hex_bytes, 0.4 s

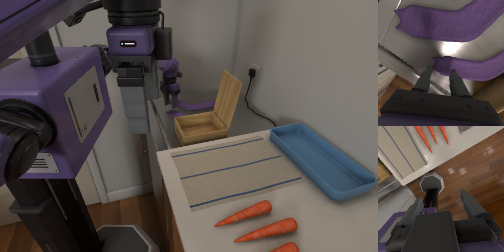R -69 171 310, 0 100 0, 0 0 -100, 94. L -95 551 1029, -1 100 0, 75 1 -66, 44. Base. Camera 1455, 0 56 83, 100 0 0

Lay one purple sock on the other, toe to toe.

80080080080080080000080180097B7F57FA801878800800800
